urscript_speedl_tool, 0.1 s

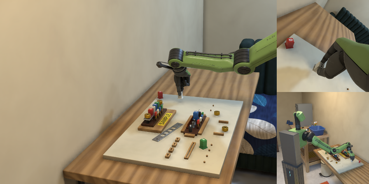R 174 595 1612, 1 100 0, 40 0 92, 6, tips 15 32 124, 15 61 125, 7 44 70, -10 40 61. Base. Camera 1491, -2 34 94, 100 5 0

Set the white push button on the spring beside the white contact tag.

speedl(in_tool([0.000, 0.000, 0.000, 0.00, 0.00, 0.00]), a=5)
rq_move(255)
set_thumb([0.000, 0.000, 0.000])
set_index([0.000, 0.000, 0.000])
set_middle([0.000, 0.000, 0.000])
set_ring([0.000, 0.000, 0.000])
set_base([0.000, 0.000, -0.09])
